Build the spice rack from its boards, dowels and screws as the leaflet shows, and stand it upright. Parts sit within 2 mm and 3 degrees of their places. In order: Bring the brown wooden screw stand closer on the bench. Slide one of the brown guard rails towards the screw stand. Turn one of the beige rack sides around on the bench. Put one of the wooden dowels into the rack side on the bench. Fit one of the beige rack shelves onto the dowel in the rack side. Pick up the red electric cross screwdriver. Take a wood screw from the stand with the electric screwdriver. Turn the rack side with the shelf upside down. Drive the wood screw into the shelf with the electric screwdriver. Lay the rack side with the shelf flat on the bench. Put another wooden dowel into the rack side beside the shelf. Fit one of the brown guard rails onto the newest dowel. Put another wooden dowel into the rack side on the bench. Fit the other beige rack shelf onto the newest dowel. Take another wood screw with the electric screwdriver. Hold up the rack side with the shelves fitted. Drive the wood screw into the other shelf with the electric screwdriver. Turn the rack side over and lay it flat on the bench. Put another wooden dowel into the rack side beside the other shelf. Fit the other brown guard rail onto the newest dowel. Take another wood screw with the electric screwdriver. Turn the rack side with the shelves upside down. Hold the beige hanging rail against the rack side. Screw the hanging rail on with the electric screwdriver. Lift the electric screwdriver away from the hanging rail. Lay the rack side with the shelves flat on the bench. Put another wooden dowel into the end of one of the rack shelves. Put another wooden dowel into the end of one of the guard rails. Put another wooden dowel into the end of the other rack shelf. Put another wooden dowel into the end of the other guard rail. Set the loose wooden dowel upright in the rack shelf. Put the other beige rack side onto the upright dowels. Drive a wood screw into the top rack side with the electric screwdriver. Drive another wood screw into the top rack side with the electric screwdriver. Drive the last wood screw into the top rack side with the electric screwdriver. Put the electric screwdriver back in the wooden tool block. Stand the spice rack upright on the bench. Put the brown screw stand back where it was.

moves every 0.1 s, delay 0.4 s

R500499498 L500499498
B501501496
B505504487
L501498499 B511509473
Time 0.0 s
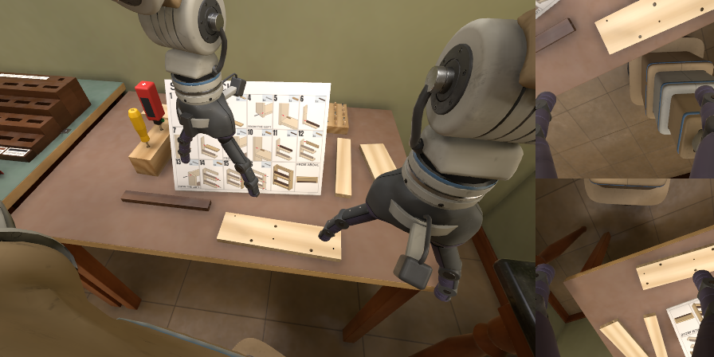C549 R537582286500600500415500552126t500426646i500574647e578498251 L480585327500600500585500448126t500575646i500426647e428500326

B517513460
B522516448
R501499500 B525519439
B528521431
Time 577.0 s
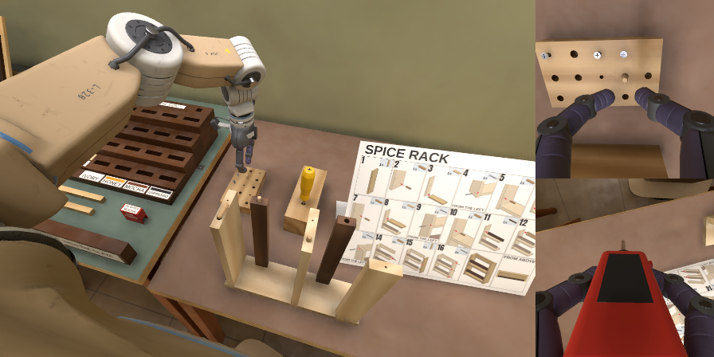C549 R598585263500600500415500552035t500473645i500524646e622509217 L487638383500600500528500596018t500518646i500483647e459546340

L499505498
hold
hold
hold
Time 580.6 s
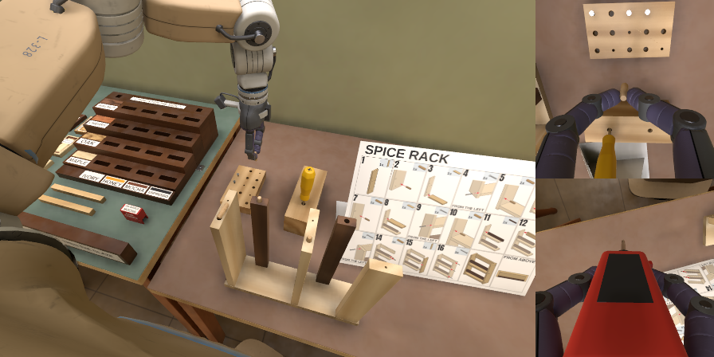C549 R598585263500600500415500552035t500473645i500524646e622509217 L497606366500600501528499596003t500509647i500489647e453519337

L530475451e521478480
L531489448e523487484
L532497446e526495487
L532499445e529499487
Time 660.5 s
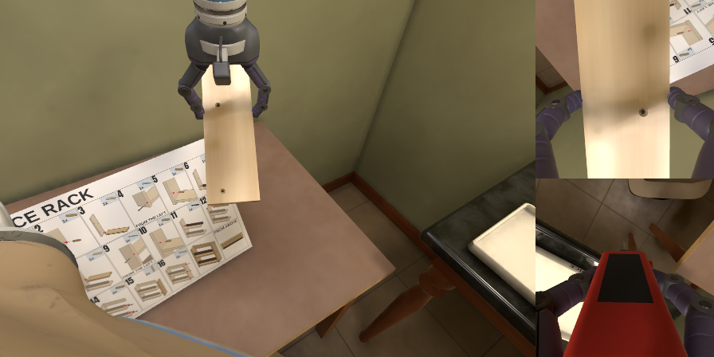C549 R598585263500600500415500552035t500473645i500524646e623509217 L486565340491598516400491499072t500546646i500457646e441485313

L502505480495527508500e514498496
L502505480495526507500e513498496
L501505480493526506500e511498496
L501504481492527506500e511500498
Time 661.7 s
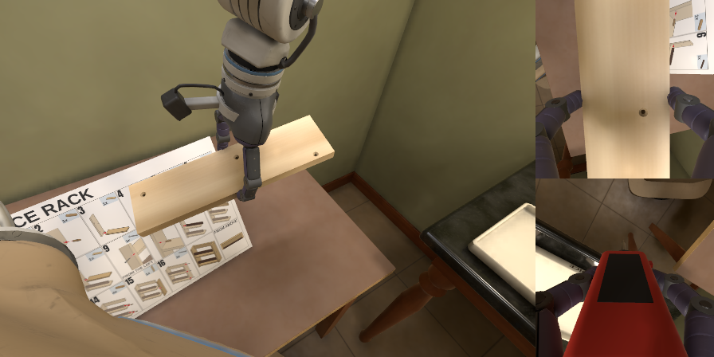C549 R598585263500600500415500552035t500473645i500524646e622509217 L489574316475596509471484594072t500545646i500457646e454484310

L501503486494518504500
L500501490496513503500
L499500495
L499499498499501500500
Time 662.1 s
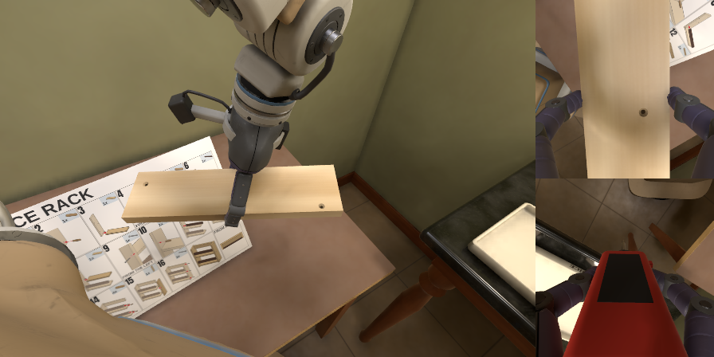C549 R598585263500600500415500552035t500473645i500524646e622509217 L490577308470595507509496599072t500545646i500457646e460484308

hold
hold
hold
hold
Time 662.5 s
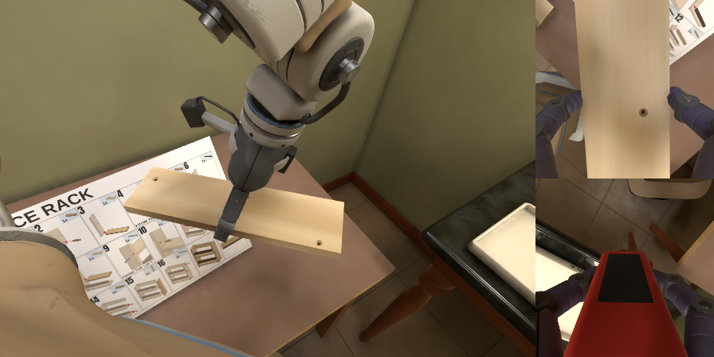C549 R598585264500600500415500552035t500473645i500524646e622509217 L490578305467594507525501597072t500546646i500457646e462484307

B499500503
B494502510
B488503521
B482504533
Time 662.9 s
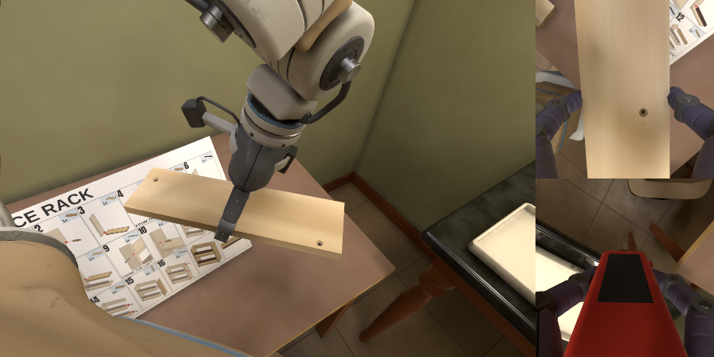C549 R598585263500600500415500552035t500473645i500524646e622509217 L490578305468594507525502597072t500546646i500457646e462484308

B476506544
B469507554
B465507562
B461508569
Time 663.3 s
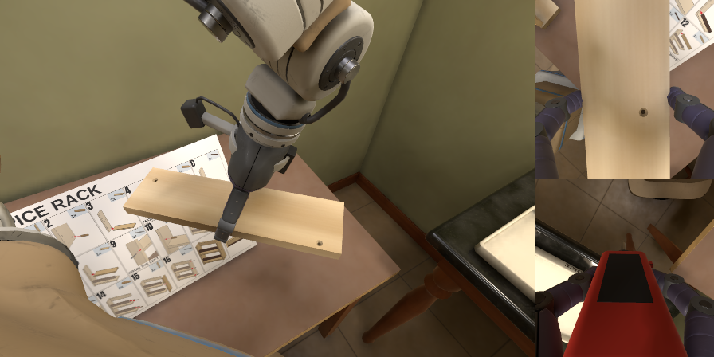C549 R597586263500600500415500552035t500473645i500524646e621509218 L490578305468594506524502597072t500546646i500457646e459484306

B458508574
B456509578
B456509579
B455509580
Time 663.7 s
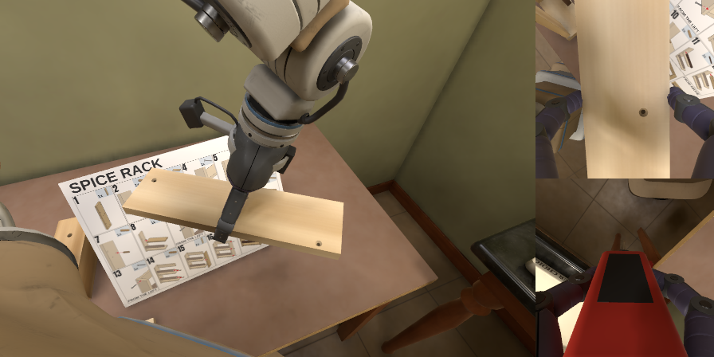C549 R597585263500600500415500552035t500473645i500524646e621509219 L490578305468594507524502597072t500546646i500457646e458484305

B455508579
B457508575
B461508568
B466507560
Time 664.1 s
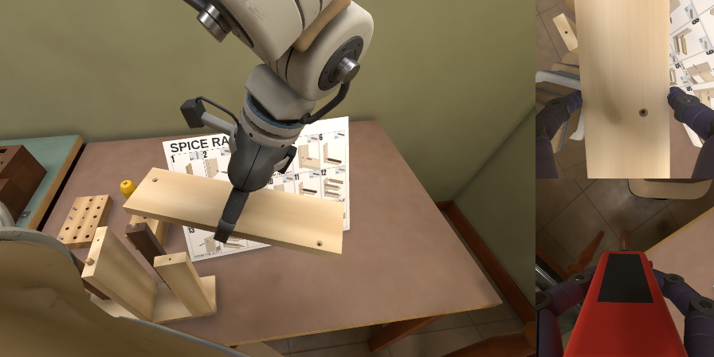C549 R598585263500600500415500552035t500473645i500524646e621509219 L490578305468594507525502597072t500546646i500457646e458484304

B470506554
B476505544
B482504532
B488503522
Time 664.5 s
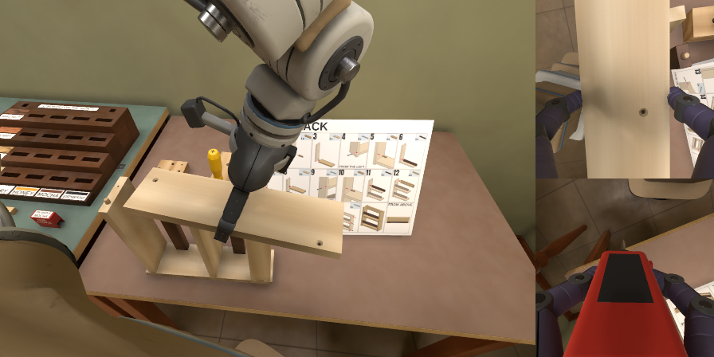C549 R598585264500600500415500552035t500473645i500524646e622509219 L491578305468594507525502597072t500546646i500457646e460484306

B495502510
hold
hold
hold
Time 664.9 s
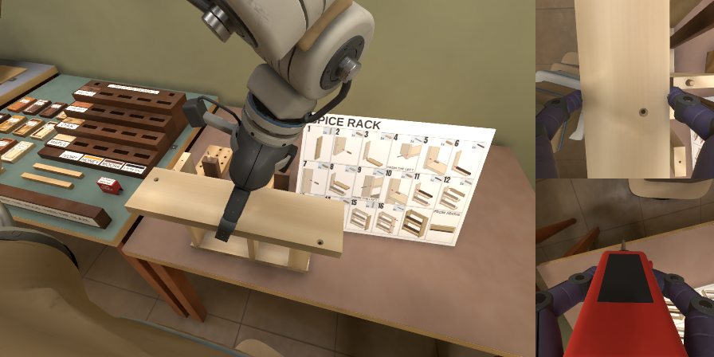C549 R598585264500600500415500552035t500473645i500524646e623509218 L491578305468594507525502597072t500546646i500457646e462485307

hold
hold
hold
hold
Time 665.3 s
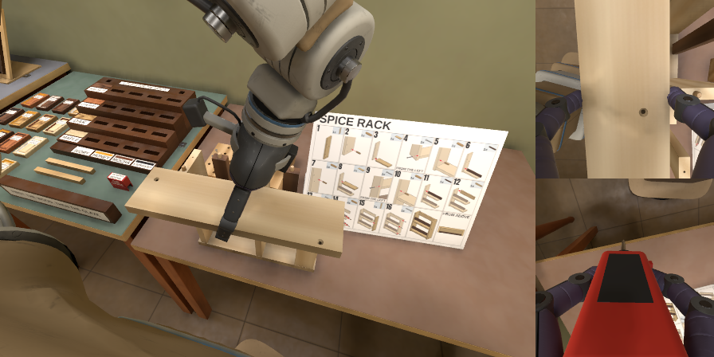C549 R598586264500600500415500552035t500473645i500524646e622509217 L490578305468594506524502597072t500546646i500457646e462484307

L500500509
L501501518
L502502526500501500500
L503502530501501500500
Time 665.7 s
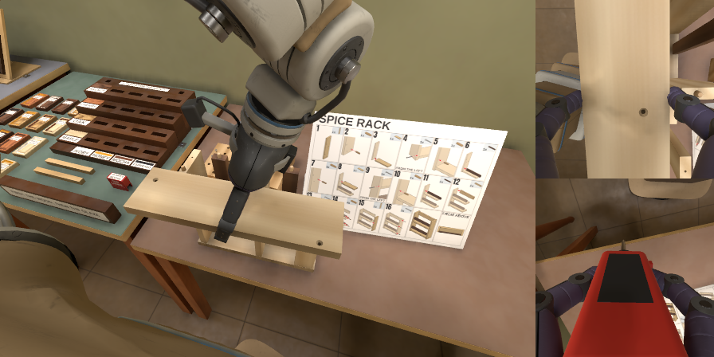C549 R598585264500600500415500552035t500473645i500524646e622509217 L490578305468594507525502597072t500546646i500457646e462484308

L502502527
L501501520
L500500510
hold
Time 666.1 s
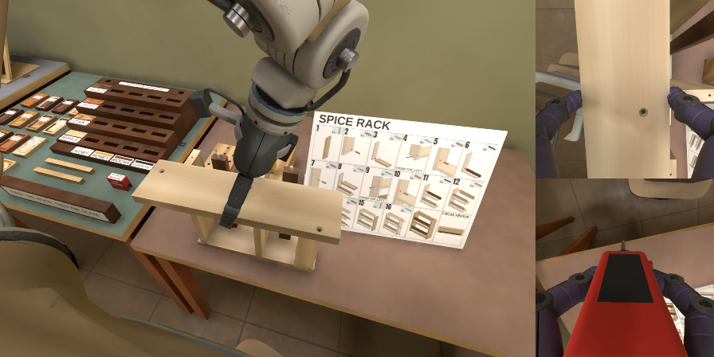C549 R598585264500600500415500552035t500473645i500524646e622509217 L492579313468594506525502597072t500546646i500457646e464486309

hold
hold
L501499509
L504500519500501500500
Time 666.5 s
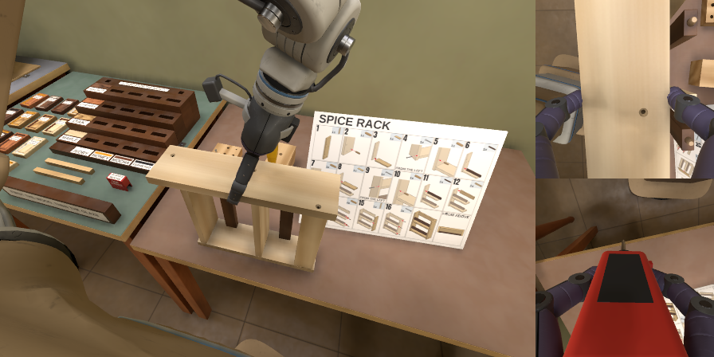C549 R598585263500600500415500552035t500473645i500524646e622509217 L493580321467594507525502597072t500546646i500457646e465487310

L505502524
L504503523501501499500
L502507516
L500510507
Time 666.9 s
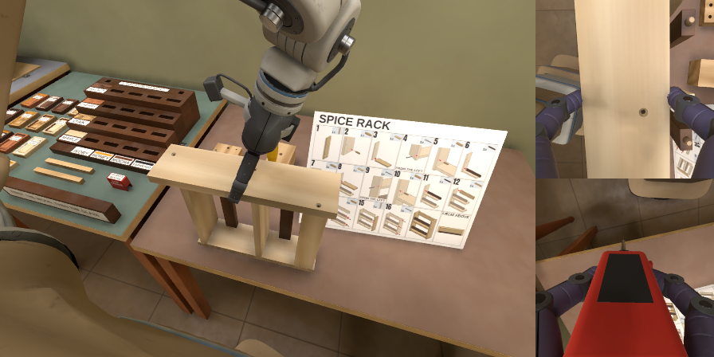C549 R598585263500600500415500552035t500473645i500524646e622509217 L493580324468594507525501597072t500546646i500457646e466488311

L499506501
L499501500
L499499499500500500500
hold
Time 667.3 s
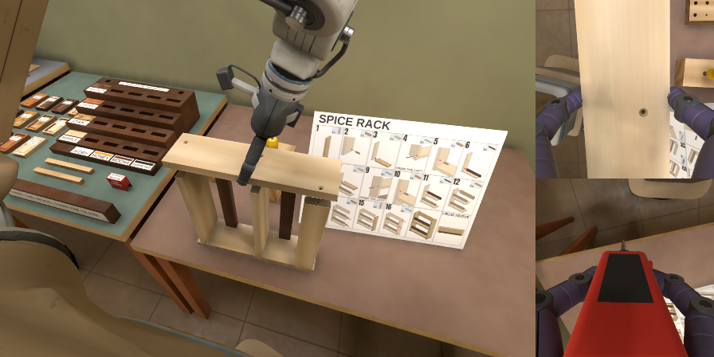C549 R598585263500600500415500552035t500473645i500524646e622509217 L495583332468594508527501596072t500546646i500457646e469491313

hold
hold
L499499499
L499500499
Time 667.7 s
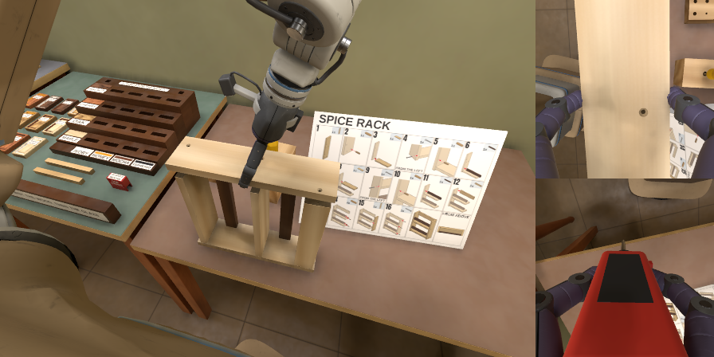C549 R598585263500600500415500552035t500473645i500524646e622509217 L496585332468594508526501596072t500546646i500457646e469492313

L499501499
L498502499
L498502499e503507506
L498502499
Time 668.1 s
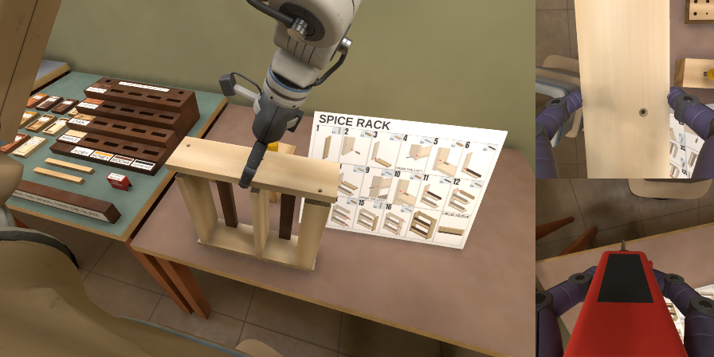C549 R598585263500600500415500552035t500473645i500524646e622509217 L496585332468594508526501596072t500546646i500457646e469492314

L498502500
L499502500
L498503499500500501500
L498504499
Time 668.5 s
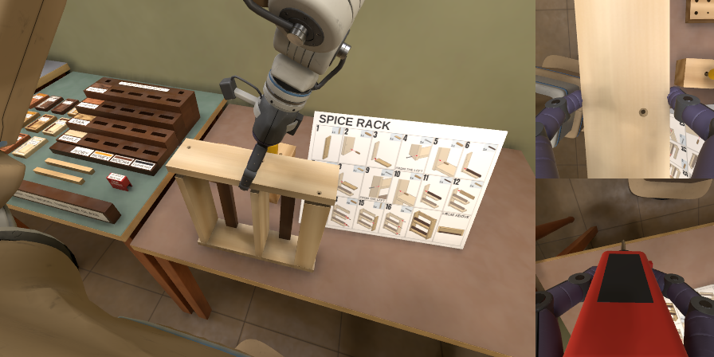C549 R598585263500600500415500552035t500473645i500524646e622509217 L496586332468594508527501596072t500546646i500457646e469494315

L498498500500500500500
hold
hold
L498498499
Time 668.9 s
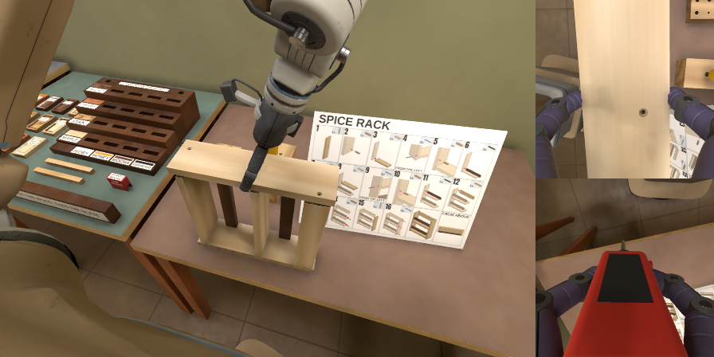C549 R598585263500600500415500552035t500473645i500524646e622509217 L496587332467594508526501597072t500545645i500457646e470494316

hold
hold
L498499499t500461490i500555478
L498499499499500500500t500483498i500526496
Lt500501500i500499500
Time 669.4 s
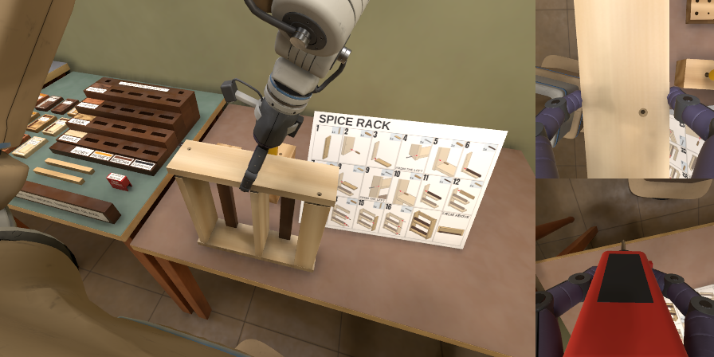C549 R598585263500600500415500552035t500473645i500524646e622509217 L496587332468594508526501597072t500545645i500456646e470494316

Lt500503500i500497500
Lt500504500i500496500
Lt500507500i500492500
hold
Lt500503500i500496500
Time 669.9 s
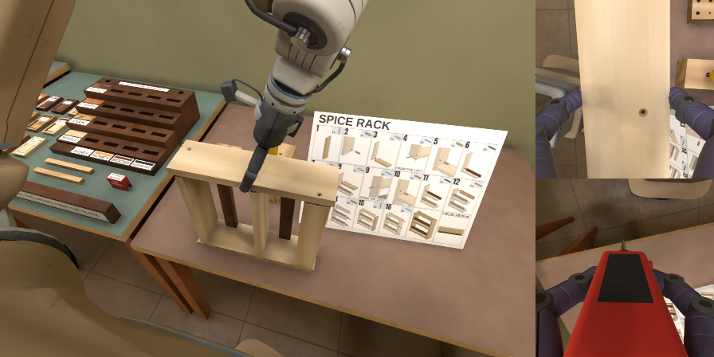C549 R598585263500600500415500552035t500473645i500524646e622509217 L496587332467594507526501597077t500548645i500454646e470494316

hold
Lt500499501
hold
hold
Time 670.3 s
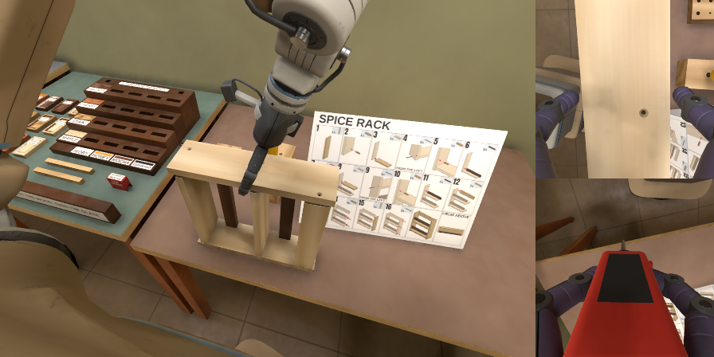C549 R598585263500600500415500552035t500473645i500524646e622509217 L496587332467594507526502597090t500554646i500447647e470494316

hold
L494502501499501496500
L490506502498501491500
L485509502497500487500e457507524
L482510502496500484500e447514527
L483510503496500484500e447517523
L486511502497500486500e453520518
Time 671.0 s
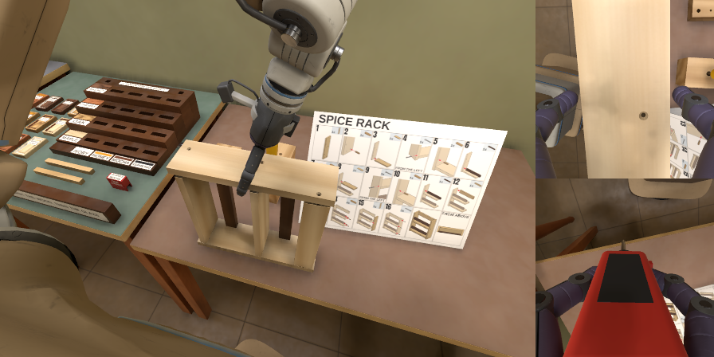C549 R598586263500600500415500552035t500473645i500524646e622509217 L494588333473596506527501596089t500553646i500447647e463494319

L490512501498500490500e468522515
L494514500498500494500
L497518499
L499520498
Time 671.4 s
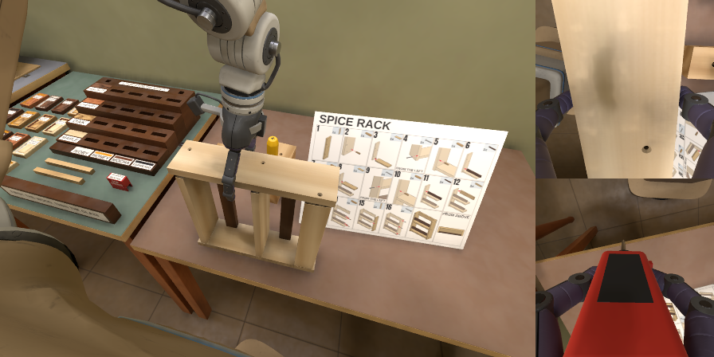C549 R598585263500600500415500552035t500473645i500524646e623509217 L489594334495600501527500596089t500553646i500447647e442501328

L500516498
L499510499
L498508499t500499500
L498510498t500498500
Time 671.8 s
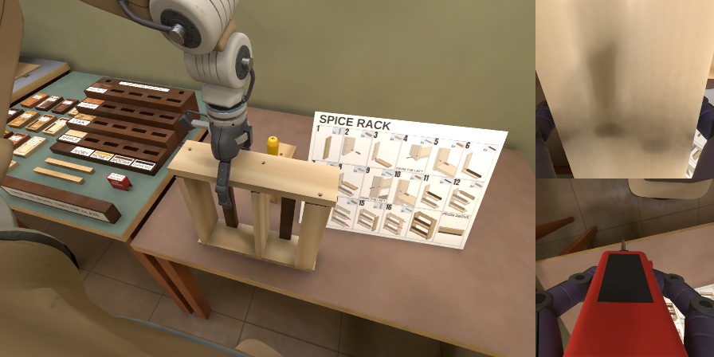C549 R598586263500600500415500552035t500473645i500524646e623509217 L487602334500600499527501596089t500553646i500447647e437508333

L498512498
L498513498i500503501
L497512498t500496501e504511505
Li500505501
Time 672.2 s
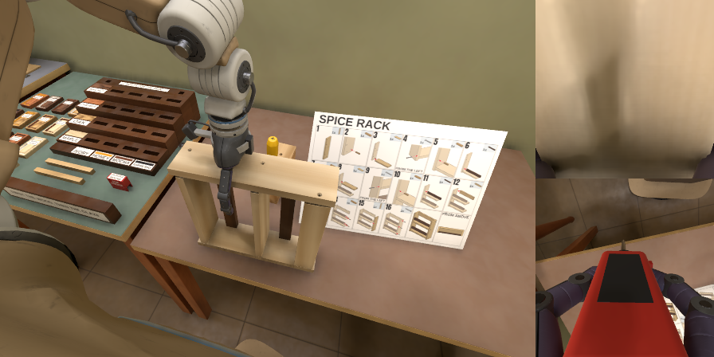C549 R598586263500600500415500552035t500473645i500524646e623509217 L488604335501600500527500596094t500556646i500445646e438510334

L497511498t500491501i500513501
Li500512501
L497510498t500492501
L497503498
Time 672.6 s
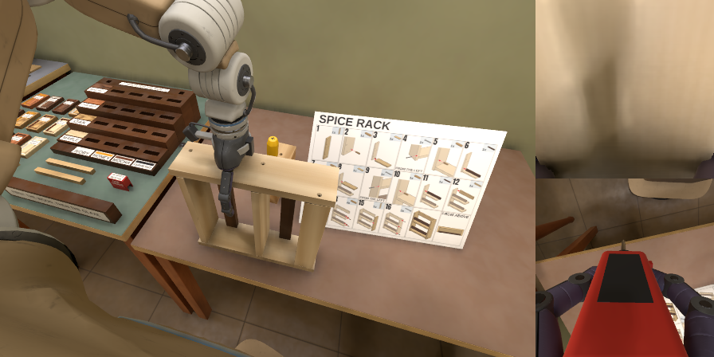C549 R598586264500600500415500552035t500473645i500524646e623509218 L488605335502600500527499596095t500556645i500444646e437511335

L495496498
L488495500
L479495503
L468497506t500496500i500504500
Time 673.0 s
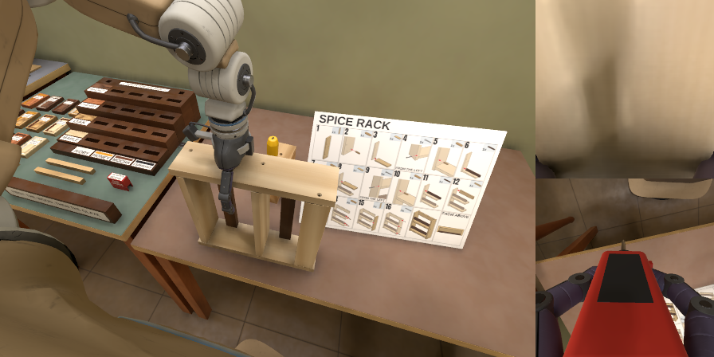C549 R598586264500600500415500552035t500473645i500524646e623509218 L488604335501600500527500596085t500552645i500450646e437511335

L463499507i500502500
L467500507
L476502505t500499500
L487504502i500499500
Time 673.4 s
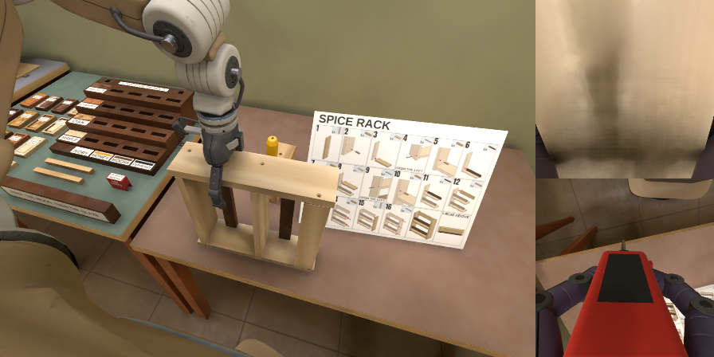C549 R598585263500600500415500552035t500473645i500524646e622509217 L480603336500600499527501596076t500548646i500455647e429511333

L495506499
L498508499
L498510498t500499500
L498512498i500501500
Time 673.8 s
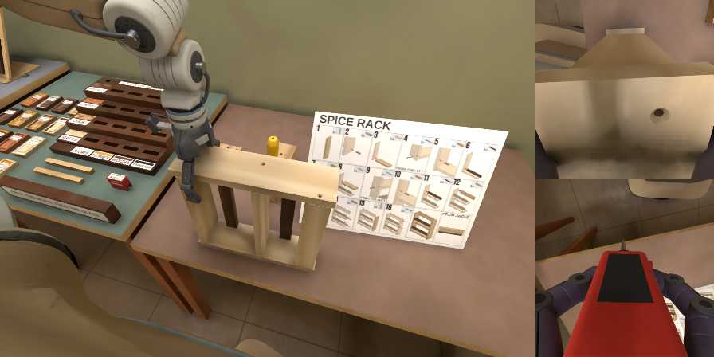C549 R598585263500600500415500552035t500473645i500524646e623509217 L470603339501600499527501596075t500547646i500455646e420514332

L498514498
Lt500497501
hold
L498512498i500504501
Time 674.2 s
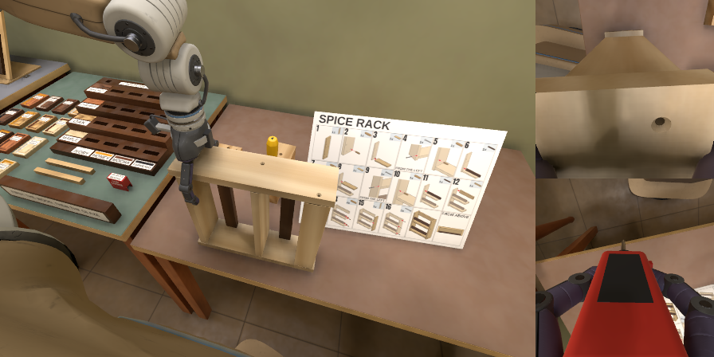C549 R598586264500600500415500552035t500473645i500524646e622509218 L470604340501600500527500596082t500550645i500452646e420514333

hold
L497511498t500497501i500503501
L498503498t500499500i500501500
L500495497t500501500i500499500e506493499
L509494495t500503500i500497500
L521494492t500505500i500496500
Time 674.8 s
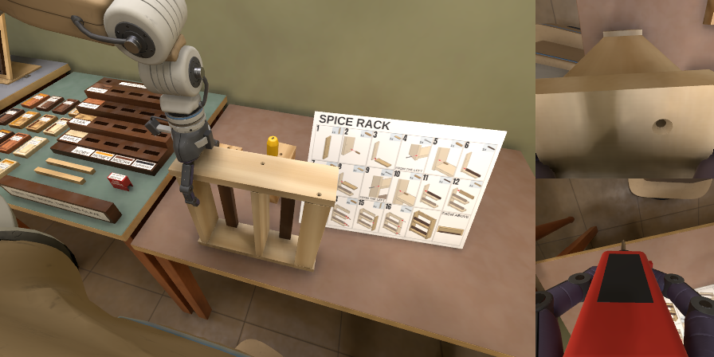C549 R598586264500600500415500552035t500473645i500524646e623509218 L470605340501600501527499596086t500552645i500450646e419515333

L535496489i500496500
L546497487t500502500i500497500
L550498486t500499500i500499500
L550499485t500498501i500500501e551495499
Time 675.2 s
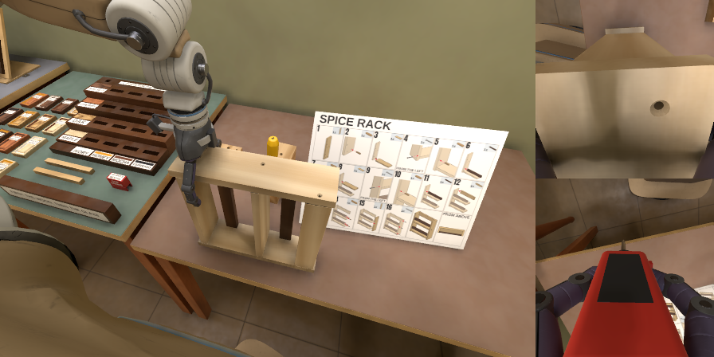C549 R598585263500600500415500552035t500473645i500524646e623509217 L474603338500600499527501596090t500555645i500448646e424512332

L542499487i500501501
L533499490
L520502494
L508506497
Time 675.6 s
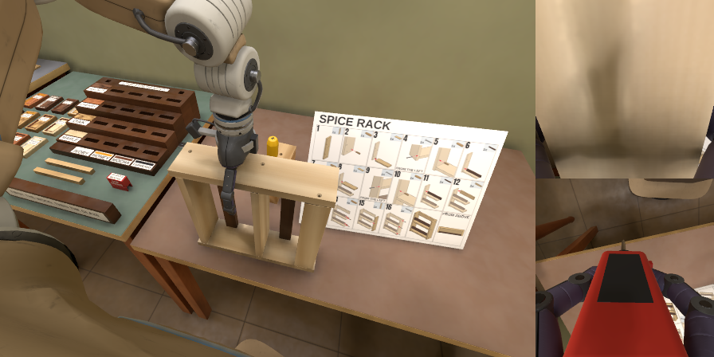C549 R598585263500600500415500552035t500473645i500524646e622509217 L494603332500600499527501596094t500556645i500445646e445509333

L502508498t500499500
L499508498
L498510498500500500500
L498512498
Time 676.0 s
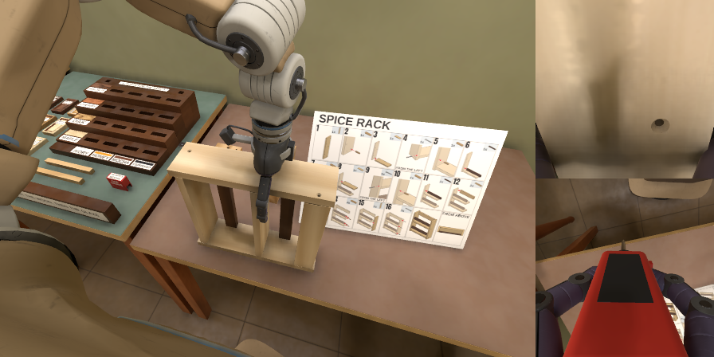C549 R598585263500600500415500552035t500473645i500524646e622509217 L504604330500600499527501596093t500555646i500446647e455510333

L497512498t500496501i500502501
Li500503501
Lt500494501i500504501
Lt500493501i500509501
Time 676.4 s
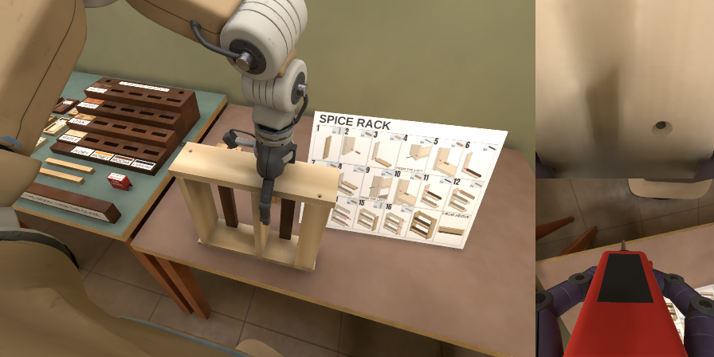C549 R598585264500600500415500552035t500473645i500524646e623509218 L505605330501600500526500596097t500557645i500444646e455511333

L497510498
L497502498t500499501i500502501
L497492498t500503500i500496500
L497478499t500505500i500494500
L498465499
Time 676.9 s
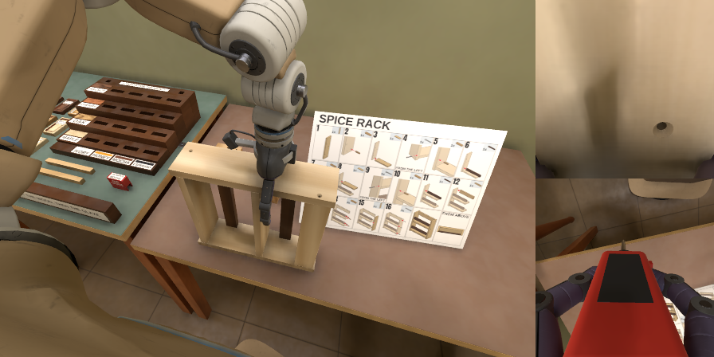C549 R598585264500600500415500552035t500473645i500524646e623509218 L505605330501600500526499596093t500555645i500445646e455511334

L498461498t500502500i500498500
L498463499
L499471499t500499500i500501500e498483489
L499479500t500499501
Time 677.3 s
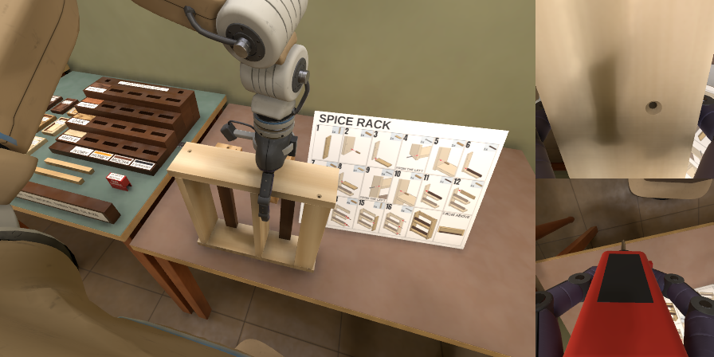C549 R598585263500600500415500552035t500473645i500524646e622509217 L505596329500600499527501596101t500559645i500442646e453506331

L499489500
L499496499
hold
hold
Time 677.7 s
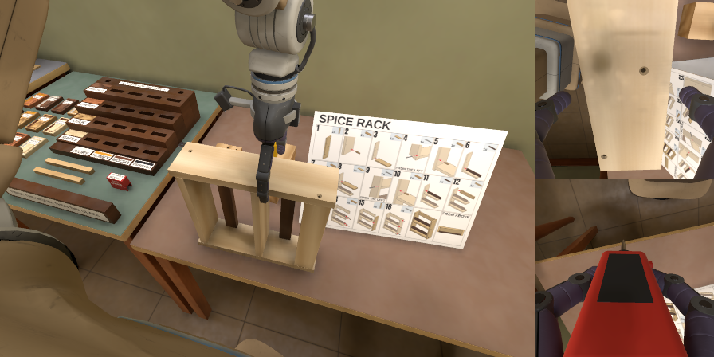C549 R598585263500600500415500552035t500473645i500524646e622509217 L505584329500600499527501596101t500559645i500441646e451499327

hold
R499494499e500496502 L499495499e502502504
R499487499e500490501 L499488499e502501508
R498480499e499483501 L498481500e502496509
R498475499e498479501 L498477499e502492507
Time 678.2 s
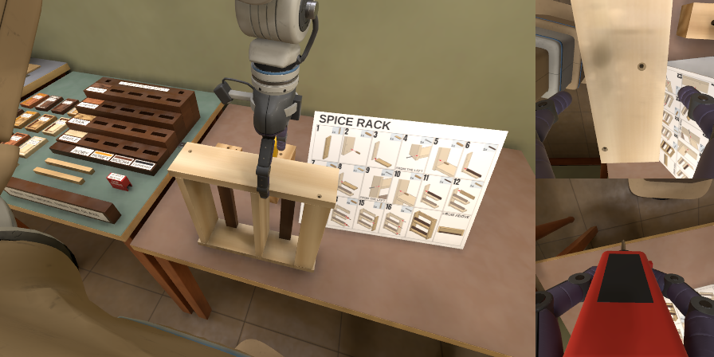C549 R598585263500600500415500552035t500473645i500524646e622509217 L505583329500600499527501596100t500559646i500442646e451499326

R499472499e498477501 L499474499e503489505
R499475499e499478501 L499477499e504488505
R499477499e499479502 L499478499e503487504
R499477500e499479502 L499479499e503486503
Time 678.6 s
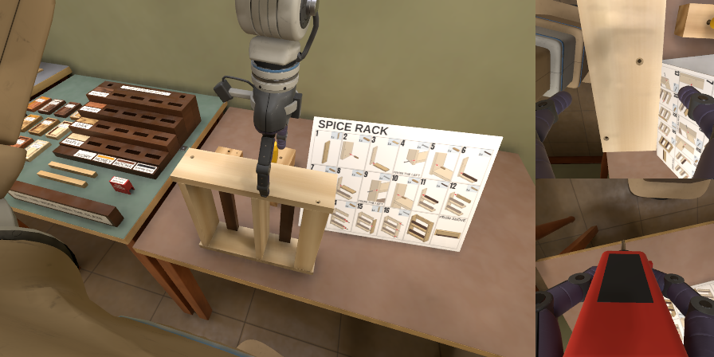C549 R598584264500600500415500552035t500473645i500524646e622509217 L505582330500600499527501596100t500559646i500442646e451503329

R498476500e499479502 L499478499e503484502
R498478499e499480502 L498479499e503483501
R499479499e500480502 L499479499e502482501
R499478499e500480502 L499479499e502481500
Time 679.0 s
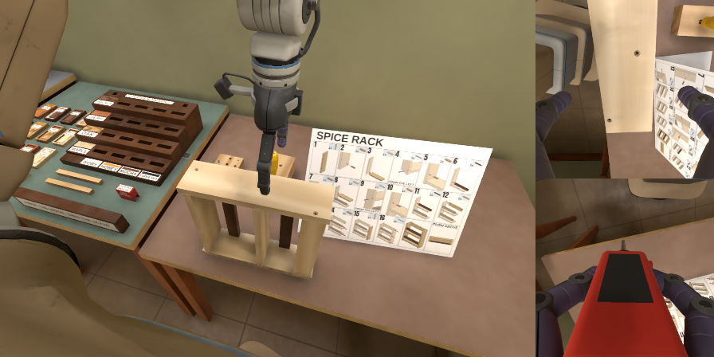C549 R598584264500600500415500552035t500473645i500524646e622508217 L505582330500600499527501596100t500559646i500442646e451506331

R499478499e500480502 L499479499e502480500
R498483499e500482502 L499484499e502483501
R498490499e500488503 L499491499e502489502
hold
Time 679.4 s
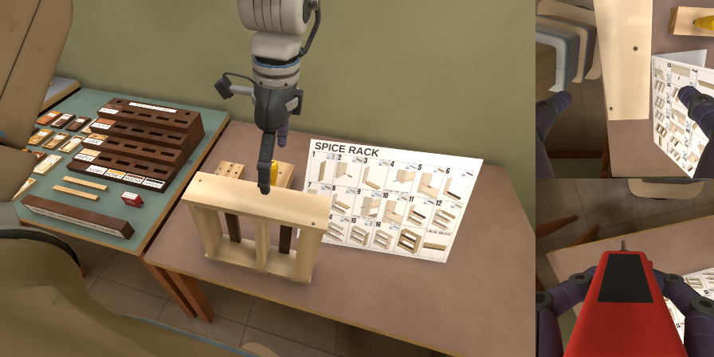C549 R598584264500600500415500552035t500473645i500524646e622508217 L505582330500600499527501596100t500559646i500442646e452507332

hold
R499497499
hold
hold
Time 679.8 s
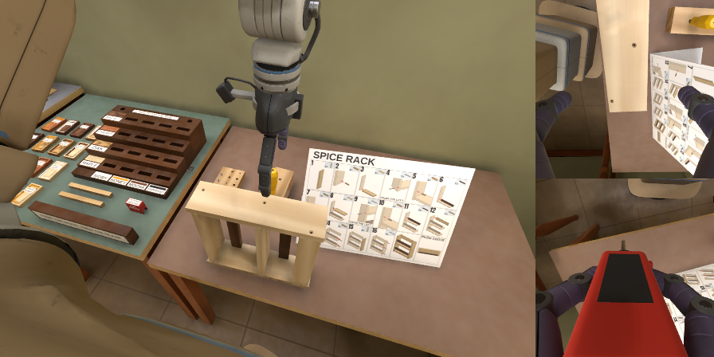C549 R598586264500600500415500552035t500473645i500524646e623509218 L505584330500600499527501596100t500559646i500442646e452508332

B500500502
B502501508
B504501516
L498499500 B505502524
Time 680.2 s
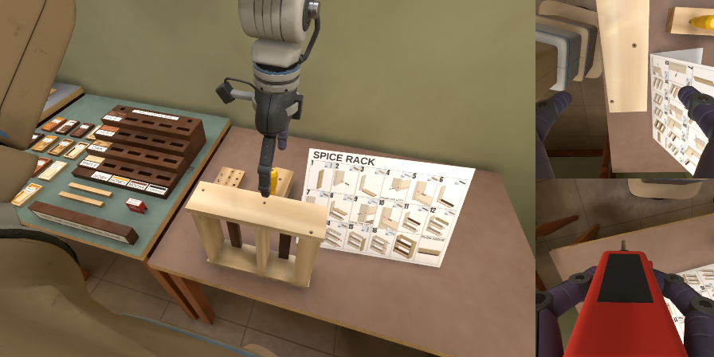C549 R598586264500600500415500552035t500473645i500524646e622509218 L505584330500600499527501596100t500559646i500442646e452508332

B506503532
B508503539
B510504546
B512505553
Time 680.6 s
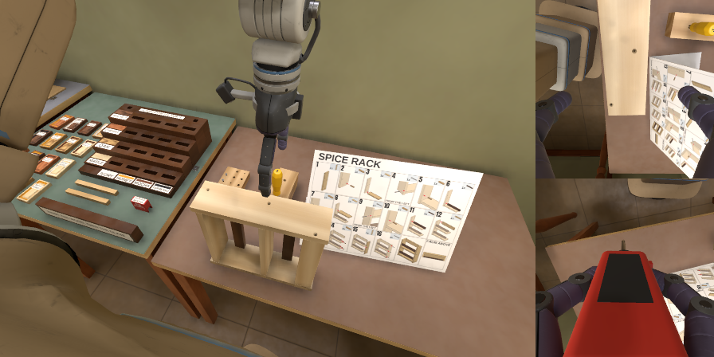C549 R598586264500600500415500552035t500473645i500524646e622509218 L505584331500600499527501596100t500559646i500442646e452508332

B513505560
B514506566
B515507571
B516507575
